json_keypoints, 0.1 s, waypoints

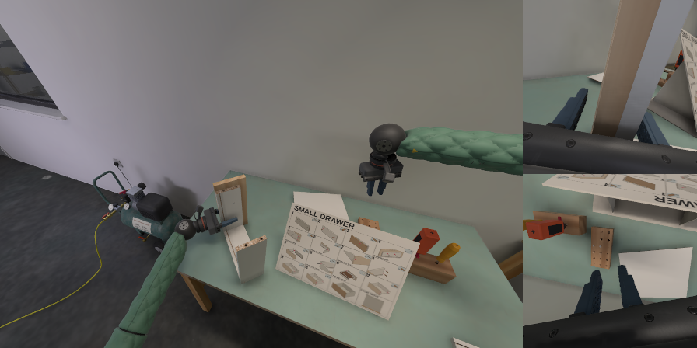R 617 -408 346, -3 -20 -98, 3 98 -20, 24. L 702 129 124, 41 -91 -1, -91 -41 -6, 62. Base. Camera 148 -4 801, 78 0 -62, 0 -100 0
{"right": {"points": [620.4, -384.1, 463.0, 616.7, -429.7, 349.9, 618.0, -386.7, 341.1]}, "left": {"points": [652.1, 238.3, 124.6, 664.4, 112.1, 121.6, 738.9, 145.8, 126.4]}, "base": [0.0, 0.0, 0.000]}

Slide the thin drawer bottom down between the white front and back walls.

{"right": {"points": [648.5, -343.9, 425.2, 644.1, -400.0, 316.9, 645.8, -358.1, 304.0]}, "left": {"points": [651.5, 238.3, 125.7, 663.8, 112.1, 122.2, 738.3, 145.8, 127.4]}, "base": [0.4, 0.3, 0.001]}
